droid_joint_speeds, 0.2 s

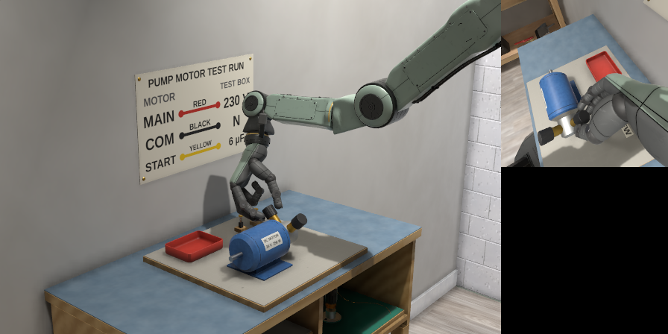R joints 12 40 47 24 -99 -26, 619 -8 120, -68 18 -71, 69 48 -54, 31, tips 18 29 148, 31 77 150, 8 79 149, -14 51 68. Torso joints 789. Base. Camera -63 1484 751, 42 -86 -30, -90 -44 0

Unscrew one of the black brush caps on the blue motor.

[0.00, 0.00, 0.01, 0.00, -0.01, 0.00, 0.68, 0.002, 0.010, 0.003, -0.003, 0.010, 0.002, 0.000, 0.000, 0.000, 0.005, -0.009, 0.028, 0.000, 0.000, 0.000, 0.00]
